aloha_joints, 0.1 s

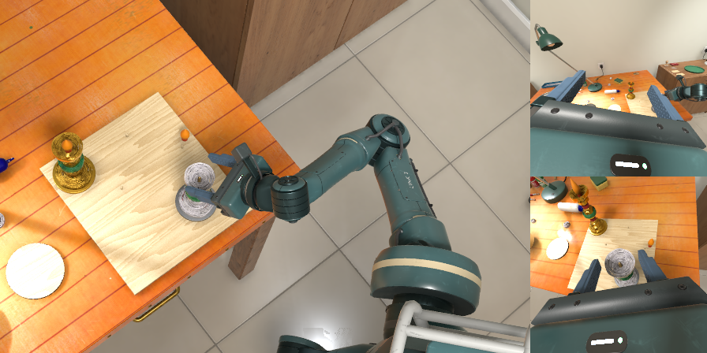R joints 29 63 -15 137 -144 98 59, 454 -350 173, 73 -27 -63, -34 -94 0, 66. L joints 82 36 -24 120 -109 71 11, 435 83 494, 67 -74 -7, -73 -62 -29, 110. Torso joints 252. Base. Camera 410 213 1687, -4 -36 -93, -97 -19 12
[1.424, 0.631, -0.417, 2.102, -1.898, 1.246, 0.198, 1.00, 0.514, 1.097, -0.255, 2.389, -2.518, 1.709, 1.034, 0.60, 0.252, 0.000, 0.000, 0.000]

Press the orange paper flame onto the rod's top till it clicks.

[1.425, 0.631, -0.417, 2.102, -1.898, 1.246, 0.198, 1.00, 0.492, 1.164, -0.148, 2.368, -2.400, 1.675, 0.990, 0.48, 0.252, 0.000, 0.000, 0.000]
